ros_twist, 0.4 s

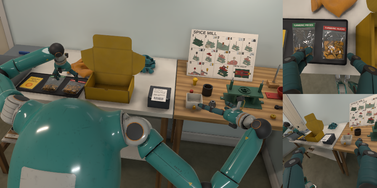R 282 -542 1026, 80 55 -26, 49 -83 -27, 126, tips 0 -75 146, 12 74 147, -12 74 147. L 568 239 898, 37 4 -93, -2 -100 -6, 91, tips 0 54 145, 12 -53 147, -12 -53 147. Base. Camera -647 -346 1702, 81 11 -57, 15 -99 3

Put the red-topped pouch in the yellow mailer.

right_twist: {linear: {x: 0.000, y: 0.000, z: 0.000}, angular: {x: 0.00, y: 0.00, z: 0.00}}
right_gripper: {position: 0.126}
right_thumb: {thumb_x: 0.000, thumb_y: 0.000, thumb_z: 0.000}
right_index: {index_x: 0.000, index_y: 0.000, index_z: 0.000}
right_middle: {middle_x: 0.000, middle_y: 0.000, middle_z: 0.000}
left_twist: {linear: {x: 0.016, y: -0.002, z: -0.135}, angular: {x: 0.00, y: 0.00, z: -0.03}}
left_gripper: {position: 0.092}
left_thumb: {thumb_x: 0.000, thumb_y: 0.000, thumb_z: 0.000}
left_index: {index_x: 0.000, index_y: 0.000, index_z: 0.000}
left_middle: {middle_x: 0.000, middle_y: 0.000, middle_z: 0.000}
cmd_vel: {linear: {x: 0.000, y: 0.000}, angular: {z: 0.000}}
